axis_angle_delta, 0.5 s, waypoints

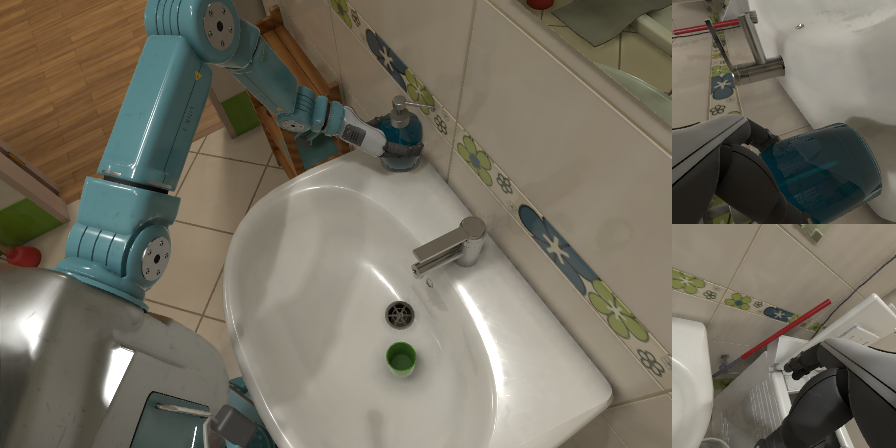R 432 31 1245, 0 0 -100, 100 0 0, 96, tips 15 -12 123, 21 106 124, 4 106 125. L 296 689 956, 49 69 -54, -81 58 0, 92, tips 16 6 125, 22 -102 126, 4 -100 126. Camera 440 112 1712, -24 41 -88, 95 29 -13

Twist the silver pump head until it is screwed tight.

right position: 0.1 0.1 -0.1; rotation: -0.56 0.81 0.19 0.1
left position: 0.8 0.5 -0.1; rotation: 0.00 -0.01 1.00 11.7; gripper: 7.8; thumb: 0.1 -3.2 0.2; index: -0.1 2.1 0.4; middle: 0.0 1.0 0.1
